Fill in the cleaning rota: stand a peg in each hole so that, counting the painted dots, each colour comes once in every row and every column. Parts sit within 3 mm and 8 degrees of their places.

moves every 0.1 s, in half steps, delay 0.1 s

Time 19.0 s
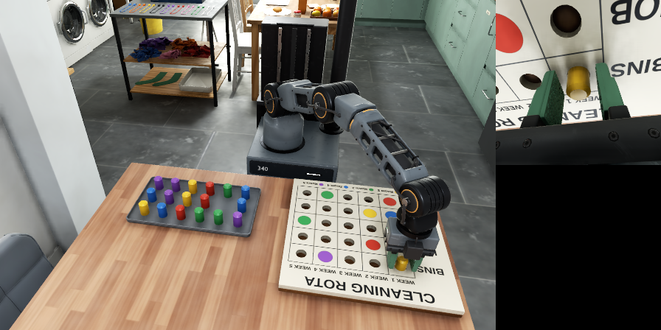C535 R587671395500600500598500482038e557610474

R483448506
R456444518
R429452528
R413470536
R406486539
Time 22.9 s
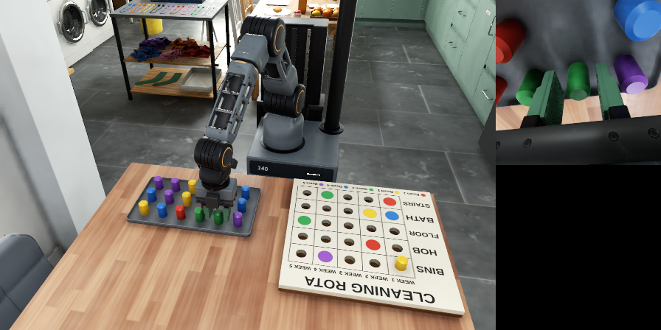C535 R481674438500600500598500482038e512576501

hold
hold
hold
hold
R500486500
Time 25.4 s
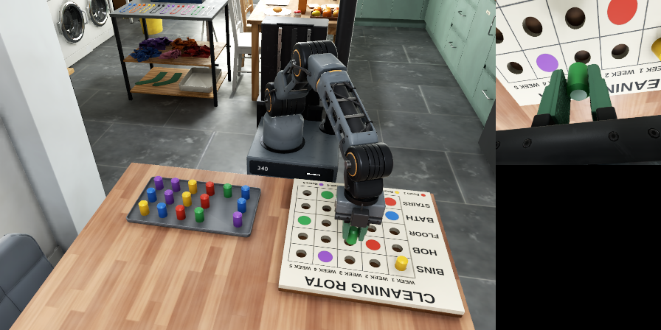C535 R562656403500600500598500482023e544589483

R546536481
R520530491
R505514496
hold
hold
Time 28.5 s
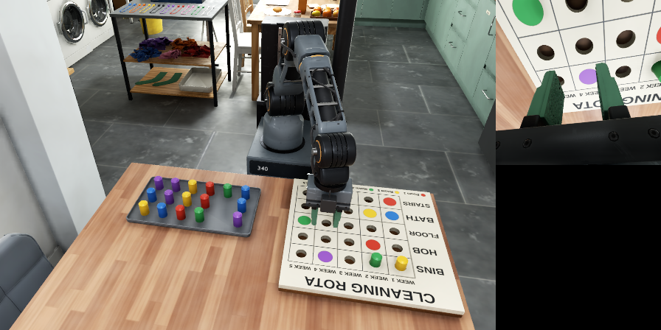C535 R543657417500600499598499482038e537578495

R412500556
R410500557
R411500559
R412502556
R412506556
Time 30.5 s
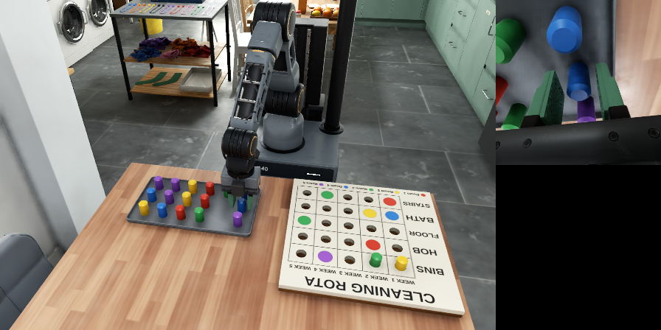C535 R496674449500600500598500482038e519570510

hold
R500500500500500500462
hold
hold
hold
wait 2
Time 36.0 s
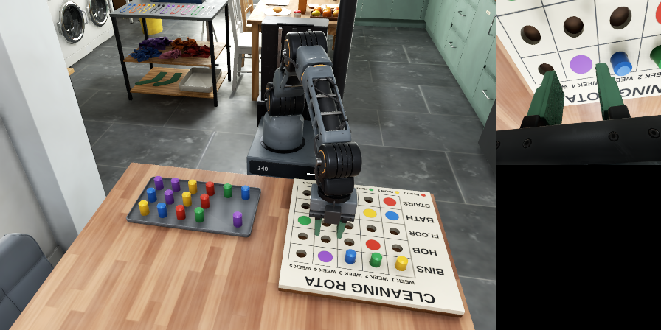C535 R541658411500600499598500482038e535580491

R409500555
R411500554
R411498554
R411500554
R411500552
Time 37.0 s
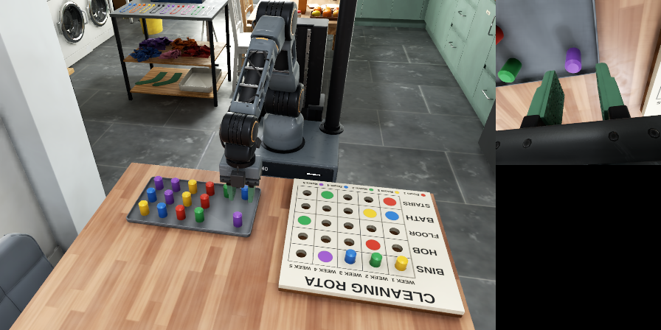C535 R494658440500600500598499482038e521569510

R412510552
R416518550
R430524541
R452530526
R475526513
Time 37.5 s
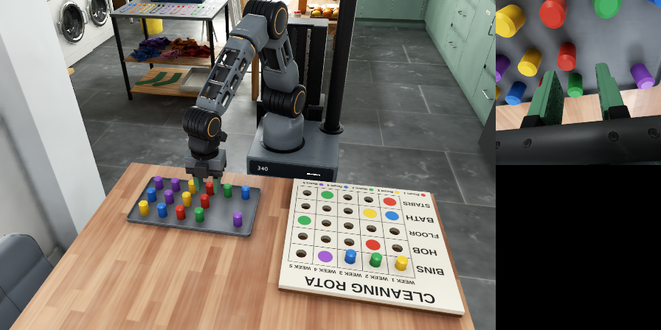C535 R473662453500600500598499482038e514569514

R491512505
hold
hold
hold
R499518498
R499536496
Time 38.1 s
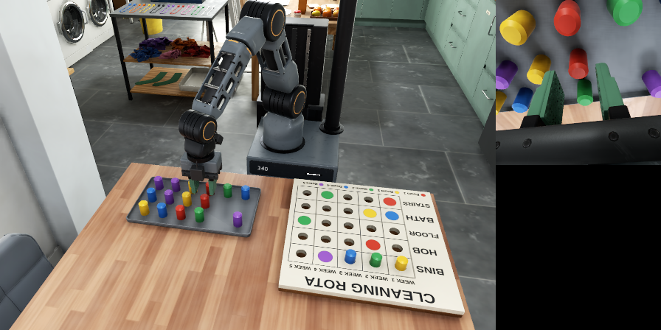C535 R471665454500600500598500482038e512570513

R499542496
R500536500
R501520502
hold
hold
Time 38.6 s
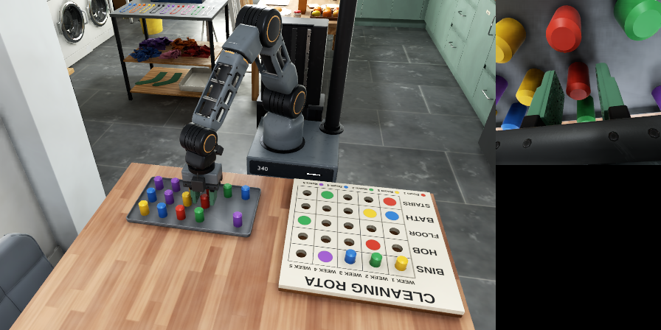C535 R470674453500600500598500482038e509573509

hold
R500500500500500500462
hold
hold
hold
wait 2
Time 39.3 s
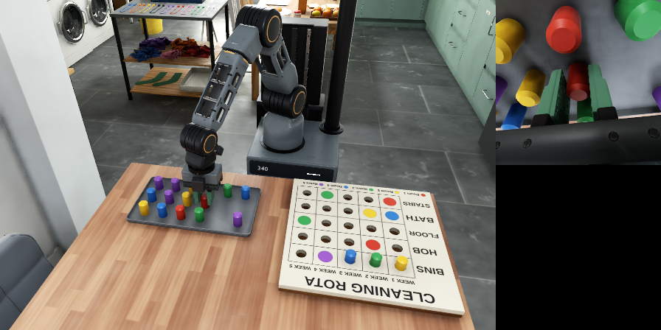C535 R470674453500600500598500482024e509573509

hold
hold
R500486500
R500464500
R510442492
R526430478
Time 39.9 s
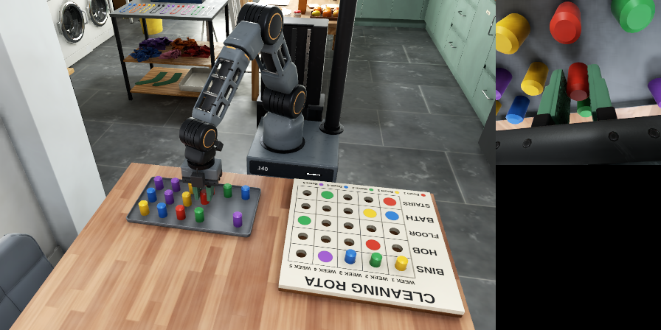C535 R471666453500600500598500482023e511571512

R547436461
R566456448
R578476439
R583490435
R585498435
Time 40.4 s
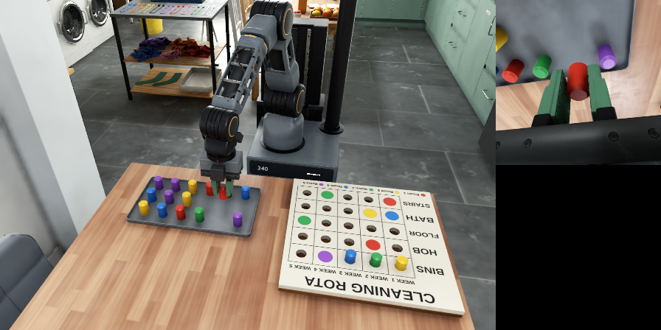C535 R487656440500600500598500482023e517569511

R585502435
R583502435
R583502435
R585502435
R585504435
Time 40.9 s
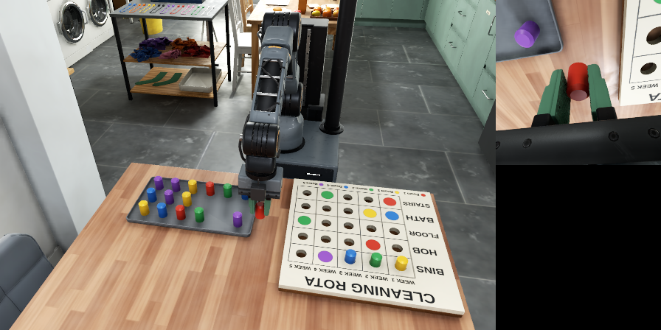C535 R510655422500600500598500482023e523574501

R582510438
R578520439
R563530451
R539538468
R518530485
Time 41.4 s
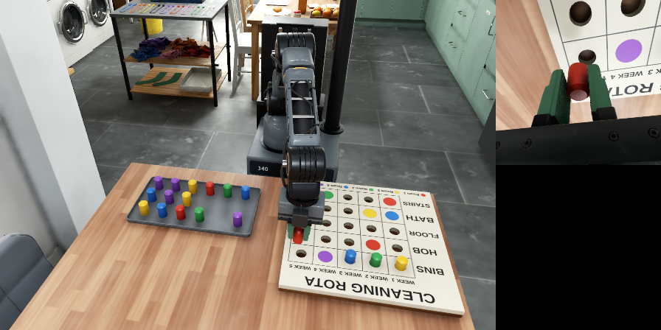C535 R530661407500600501598500482023e531583488

R506514493
hold
hold
hold
R498512501
R496524501
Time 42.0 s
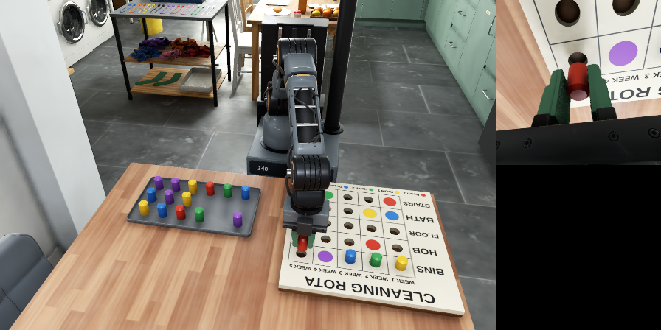C535 R532664405500600500598500482023e532586485

R498528501
R501524502
R500520500
R500518500
R500510500
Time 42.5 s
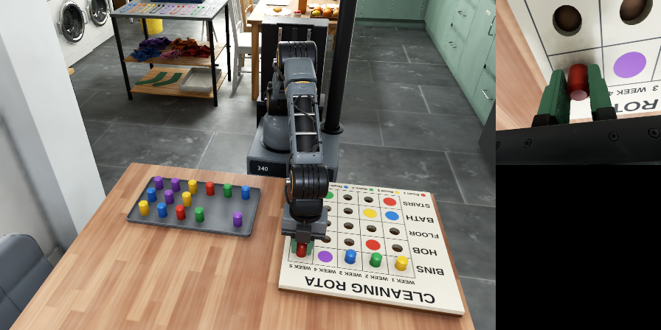C535 R532670405500600500598500482023e532587483

hold
hold
R500502500500500500515
hold
hold
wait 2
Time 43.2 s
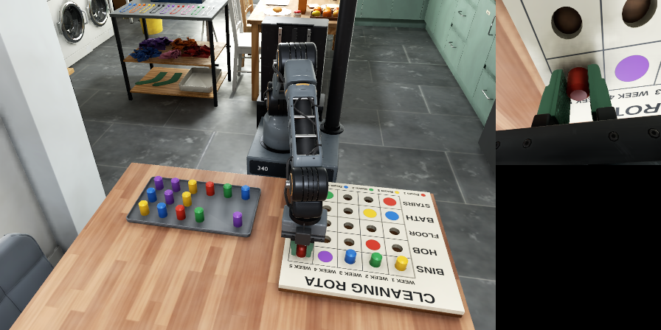C535 R532671405500600500598500482027e532588483

hold
hold
hold
R500488500
R500466500
R490450512
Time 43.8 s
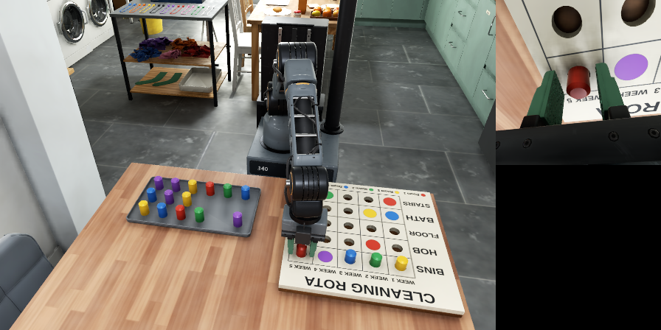C535 R532669405500600500598500482038e532587483

R474444533
R457452552
R446470567
R440486575
R439494578
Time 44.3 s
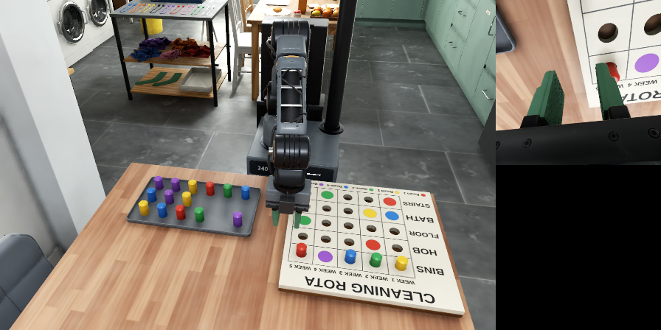C535 R522658418500600499598500482038e528577495

R440498580
R440500580
R437500579
R437502579
R439504578
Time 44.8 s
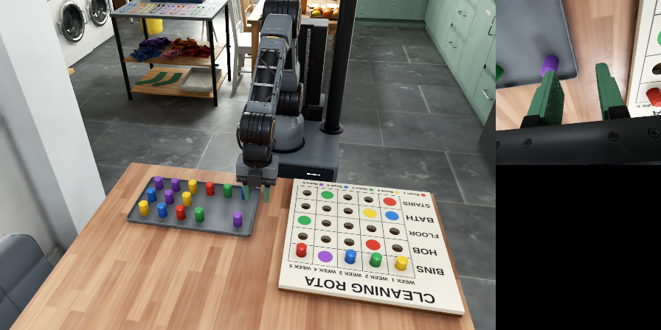C535 R505658440500600499598500482038e524569511

R439506578
R440512575
R443518572
R454524560
R468528540
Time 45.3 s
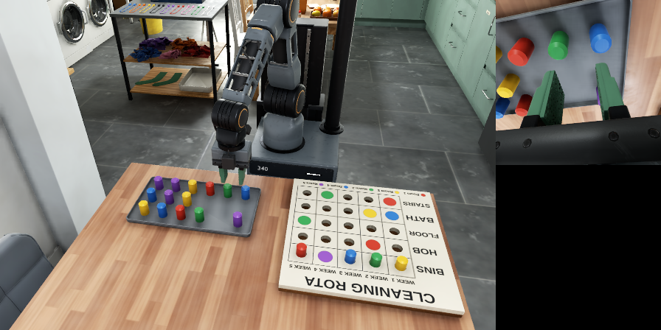C535 R489661461500600499598500482038e522565523

R484524521
R495512508
hold
hold
hold
R499518498
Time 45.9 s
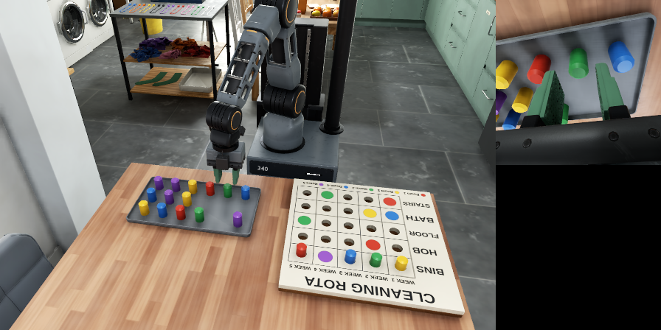C535 R486665465500600500598500482038e521565524

R499538496
R499542496
R500534500
R501520502
hold
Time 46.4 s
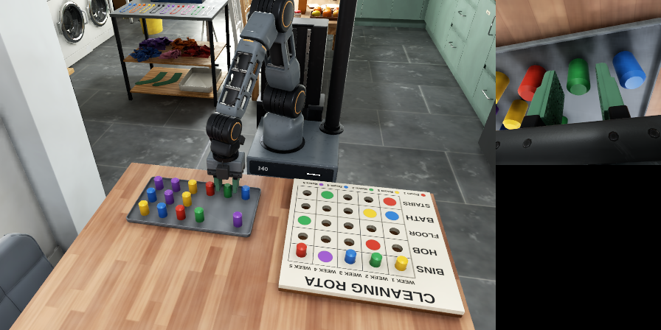C535 R486674464500600500598500482038e518567518

hold
hold
R500500500500500500462
hold
hold
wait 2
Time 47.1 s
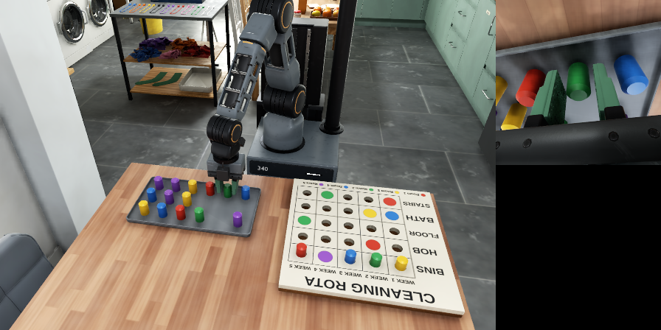C535 R486674464500600500598500482024e518567518

hold
hold
hold
R500486500
R499462498
R510440492
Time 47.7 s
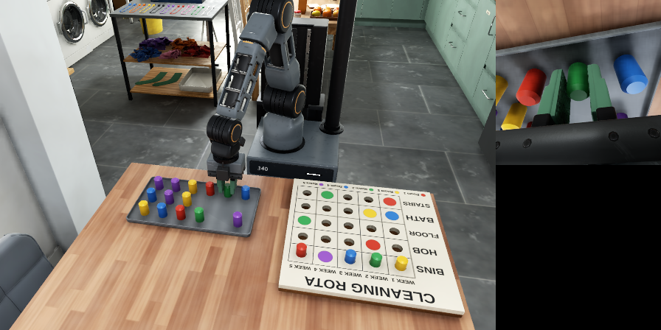C535 R486673464500600500598500482023e518567519

R532428482
R557436470
R578458458
R591480452
R596492448
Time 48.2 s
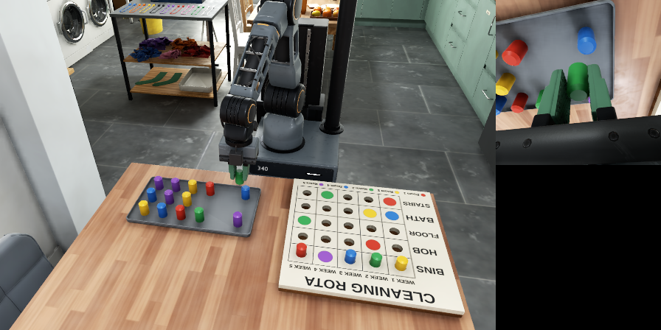C535 R497657458499600500598501482023e525564526

R598498449
R598500449
R596502448
R596502448
R598502447
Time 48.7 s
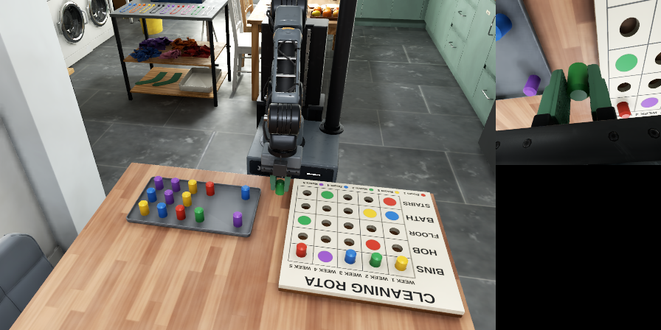C535 R524655444499600500598501482023e530566518

R598502449
R598502449
R596502448
R598504447
R598504447
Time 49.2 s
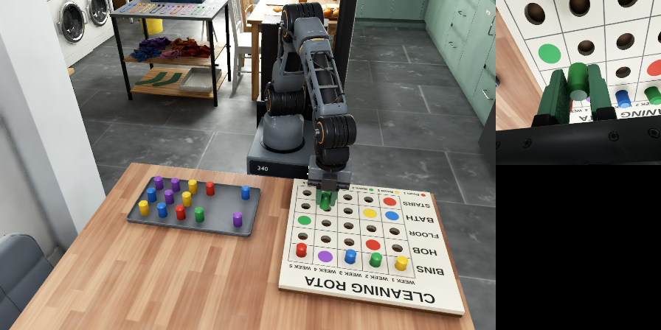C535 R551655430500600500598501482023e538571506

R598504447
R598506447
R596512449
R593520451
R575532460
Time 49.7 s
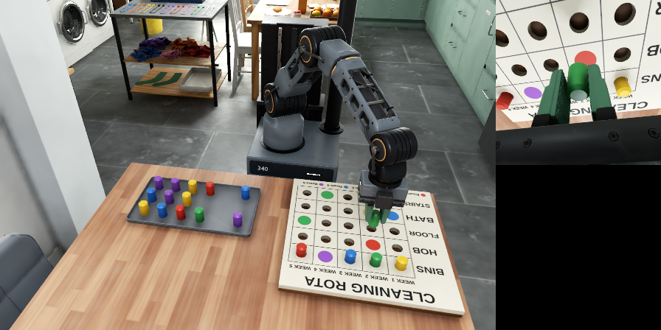C535 R577656415500600500598500482023e550583492

R548540474
R524534485
R509518495
hold
hold
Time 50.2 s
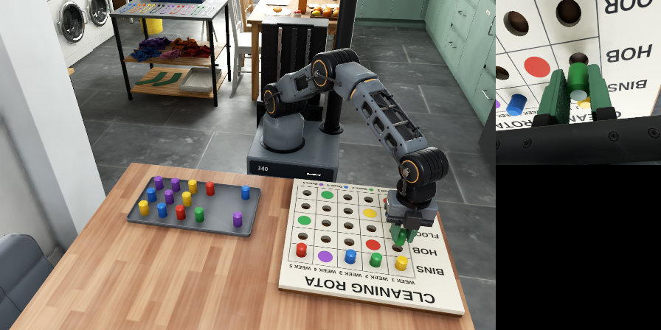C535 R589664409500600500598500482023e557593484

hold
R499512498
R499524498
R499526498
R499522498
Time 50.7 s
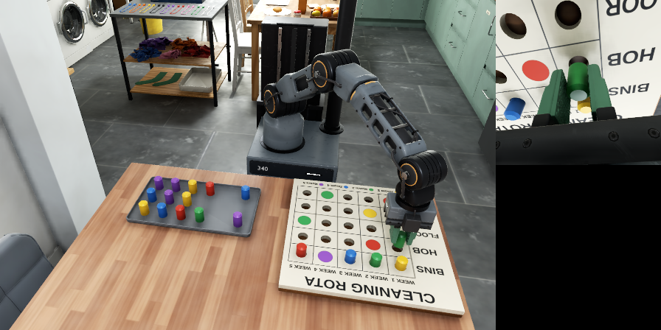C535 R589666409500600500598500482023e557594484

R500520500
R500518500
R500512500
hold
hold
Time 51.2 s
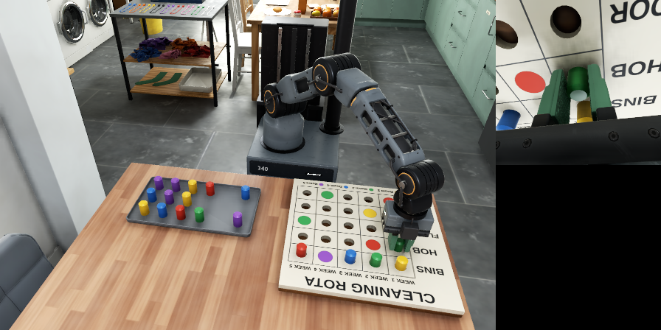C535 R589671409500600500598500482023e557595483

R498500501500500500515
hold
hold
hold
hold
hold
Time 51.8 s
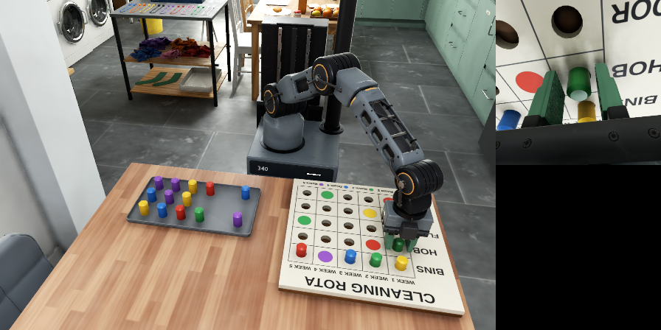C535 R589671409500600500598500482038e557595483

R500488500
R500468500
R486450503
R459444511
R430452519
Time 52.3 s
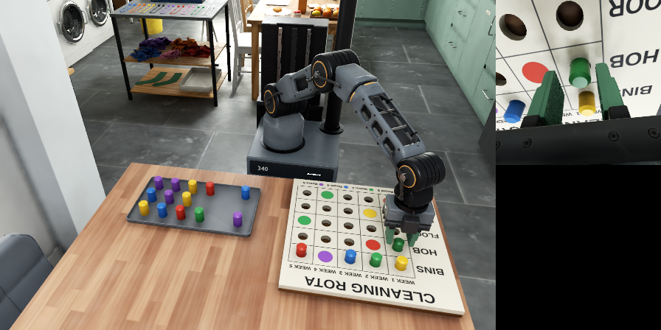C535 R588665409500600500598500482038e556593484

R413470524
R405486526
R403494527
R402498528
R402500528
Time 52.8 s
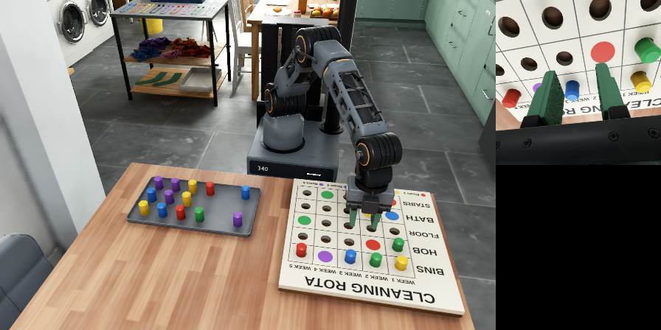C535 R565658416500600500598499482038e544580493

R403500525
R403498525
R403500527
R403500527
R403500527
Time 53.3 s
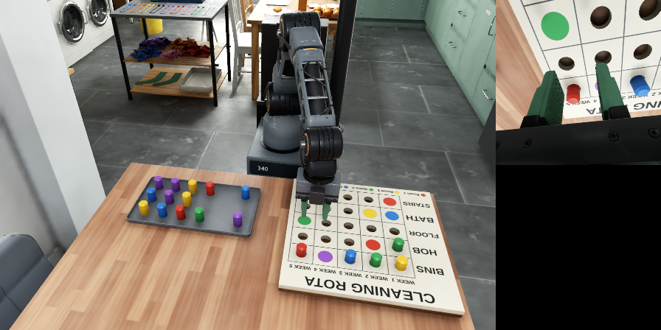C535 R538658423501600499598499482038e534573501

R403500527
R403504527
R403506525
R405510526
R409516525
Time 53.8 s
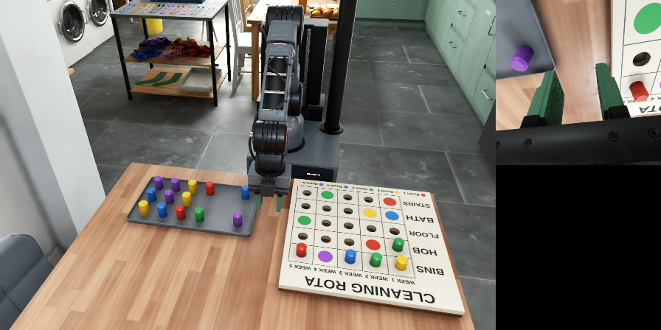C535 R508659432501600499598499482038e523571506

R427524521
R452530514
R475524507
R490510502
R498502501
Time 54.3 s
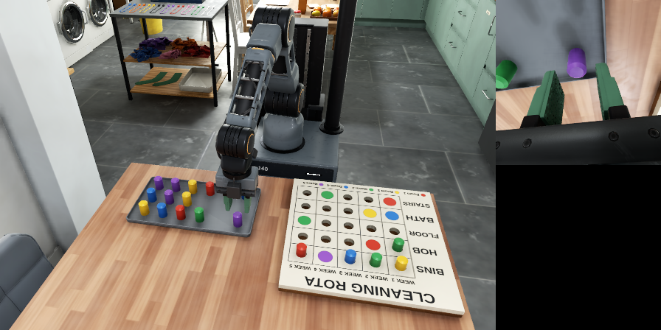C535 R494664436500600500598500482038e518572505

hold
hold
R501518497
R500536496
R501542497
R500536500
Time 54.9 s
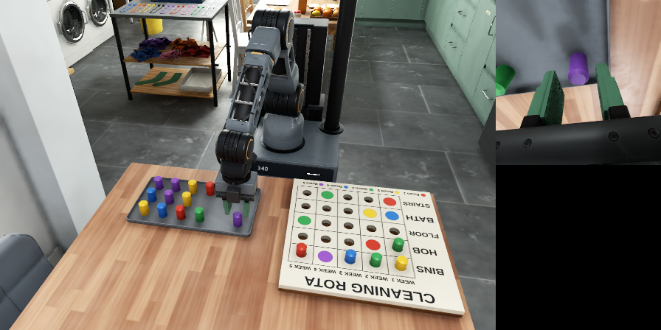C535 R494669435500600500598500482038e518574503

R500520500
R500506500
hold
hold
R500500500500500500462
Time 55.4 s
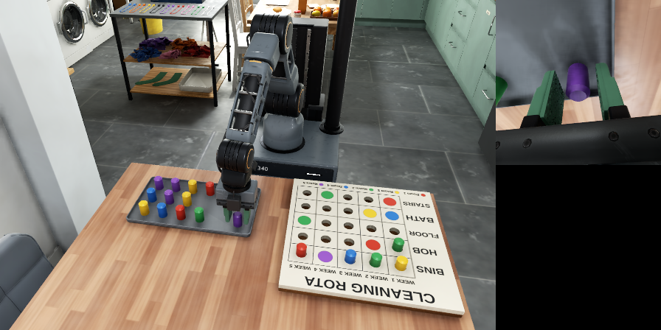C535 R494674435500600500598500482038e517575501

hold
hold
hold
hold
hold
hold
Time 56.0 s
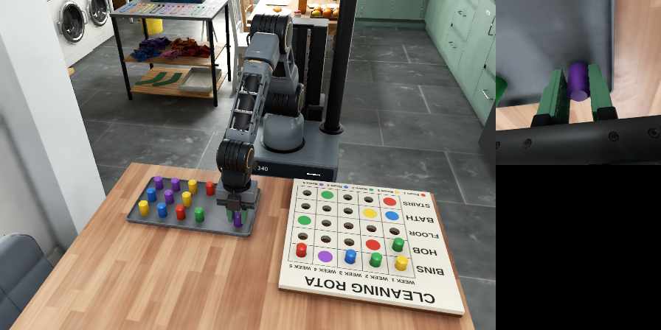C535 R494674435500600500598500482023e517575501

hold
R500496500
R500478500
R502456499
R515438494
R534430489
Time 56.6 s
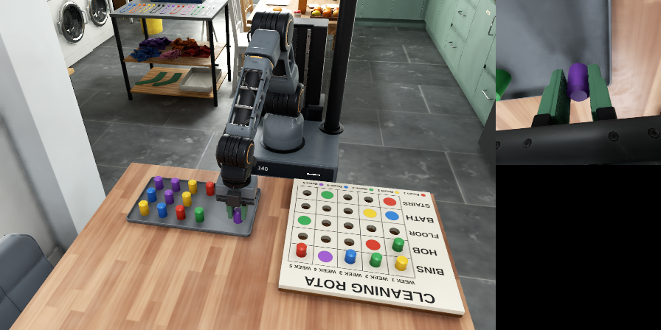C535 R494669435500600500598500482023e518573503

R561444480
R582464474
R591482471
R594492472
R594498472
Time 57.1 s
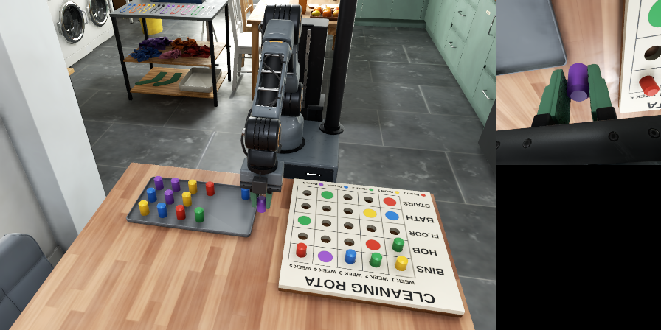C535 R512656430500600500598500482023e525571506

R594500472
R596500471
R596500471
R594502472
R592508472
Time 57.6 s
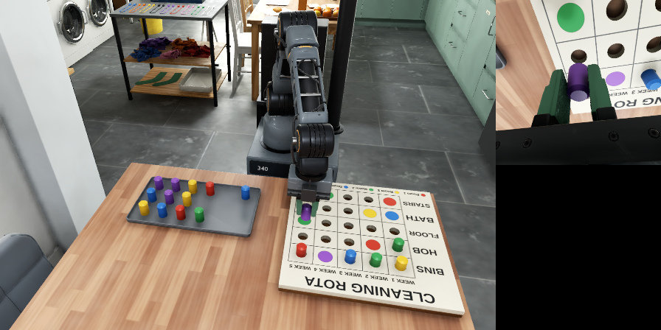C535 R538655422500600500598500482023e534574500

R590516473
R580524475
R555532482
R531534491
R512522498
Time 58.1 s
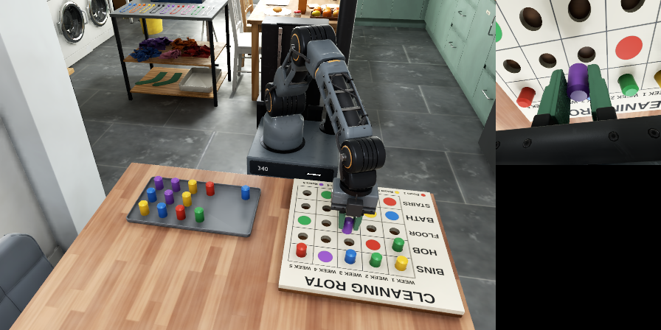C535 R560661415500600500598500482023e543581492

hold
hold
hold
R499512498
R499524498
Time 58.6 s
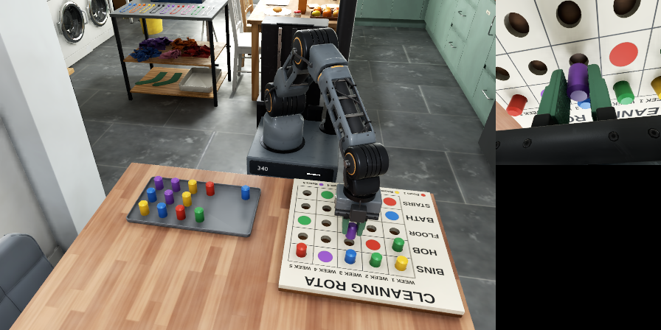C535 R562663414500600500598500482023e544582491

R499528498
R500524500
R498520501
R498520501
hold
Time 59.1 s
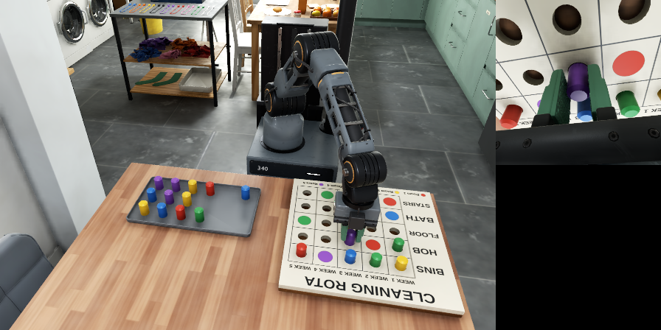C535 R562669414500600500598500482023e544584489

R500502500
hold
hold
R500500500500500500515
hold
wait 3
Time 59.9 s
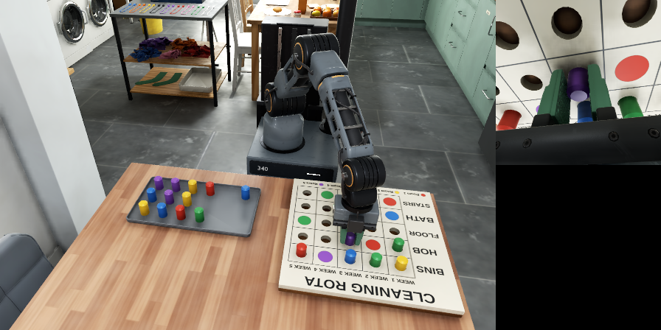C535 R562671414500600500598500482026e544584488

hold
R500496500
R500478500
R496456501
R470446507
